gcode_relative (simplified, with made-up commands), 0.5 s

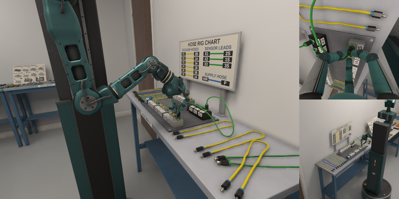R 43 391 972, -15 28 -95, -42 -89 -19, 14, tips 0 -16 152, 13 7 152, -14 8 152. Base. Camera 630 72 1230, -91 29 -30, 32 95 -6

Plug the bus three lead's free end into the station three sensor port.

G91 G1 X-2.0 Y3.8 Z2.3 A-14.1 B-7.2 C5.2 S4.7
M100 (thumb) 0.0 5.1 -0.1
M100 (index) -4.2 -3.2 -0.1
M100 (middle) 3.6 -2.2 -0.3
